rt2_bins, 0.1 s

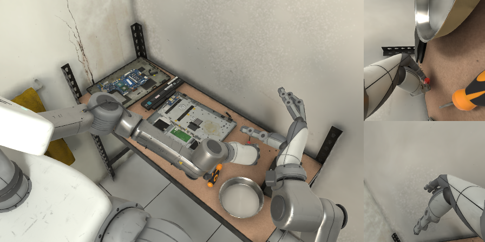R 471 -319 395, 59 80 -10, 76 -51 40, 104, tips 9 -10 133, 25 112 135, 7 113 135, -11 113 131. L 612 -282 20, 76 8 -65, -9 100 1, 1, tips 16 -37 135, 17 -61 136, 7 -47 77, -11 -43 69. Camera -41 -362 951, 57 29 -77, 40 -92 -5

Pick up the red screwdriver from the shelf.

0 128 128 128 128 128 128 0 128 128 128 128 128 128 128 128 128 128 128 128 128 128 133 128 128 128 255 127 134 132 126 122 133 128 128 128 128 128 127
